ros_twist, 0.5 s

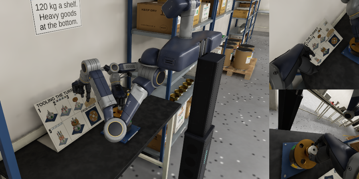R 361 87 191, -1 1 -100, -84 55 1, 21, tips 15 22 125, 15 71 126, 7 43 74, -10 40 66, -21 39 59. L 405 331 341, 0 0 -100, -97 26 0, 24, tips 15 -19 125, 15 -74 125, 6 -43 74, -10 -40 66, -21 -39 60. Base. Camera -391 1029 892, 51 -74 -44, -81 -58 2

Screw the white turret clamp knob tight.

right_twist: {linear: {x: 0.001, y: 0.002, z: -0.001}, angular: {x: -0.01, y: 0.01, z: -0.57}}
right_gripper: {position: 0.001}
right_thumb: {thumb_x: 0.007, thumb_y: 0.057, thumb_z: -0.022}
right_index: {index_x: 0.010, index_y: -0.057, index_z: -0.024}
right_middle: {middle_x: 0.000, middle_y: -0.001, middle_z: -0.004}
right_ring: {ring_x: 0.000, ring_y: 0.001, ring_z: -0.005}
right_little: {little_x: 0.001, little_y: 0.000, little_z: -0.003}
left_twist: {linear: {x: 0.000, y: 0.000, z: 0.000}, angular: {x: 0.00, y: 0.00, z: 0.00}}
left_gripper: {position: 0.024}
left_thumb: {thumb_x: 0.000, thumb_y: 0.000, thumb_z: 0.000}
left_index: {index_x: 0.000, index_y: 0.000, index_z: 0.000}
left_middle: {middle_x: 0.000, middle_y: 0.000, middle_z: 0.000}
left_ring: {ring_x: 0.000, ring_y: 0.000, ring_z: 0.000}
left_little: {little_x: 0.000, little_y: 0.000, little_z: 0.000}
cmd_vel: {linear: {x: 0.000, y: 0.000}, angular: {z: 0.000}}
